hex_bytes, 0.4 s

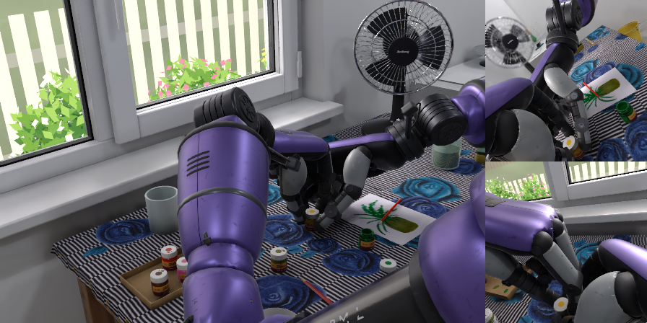R 116 585 1023, -52 68 -52, -70 0 71, 6, tips 26 58 217, 28 103 219, 11 79 109, -18 75 98, -39 74 89. L 105 565 1014, 11 98 15, -64 19 -74, 0, tips 15 -72 217, 35 -117 219, 11 -77 124, -17 -73 110, -37 -70 99. Camera 610, -2 40 92, 100 5 0

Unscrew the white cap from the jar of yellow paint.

800800800800800800FFF800800800800800800800800800800800800800800800800800800800800800FFF8368177FA7BF7E580D800800800800800800800800800
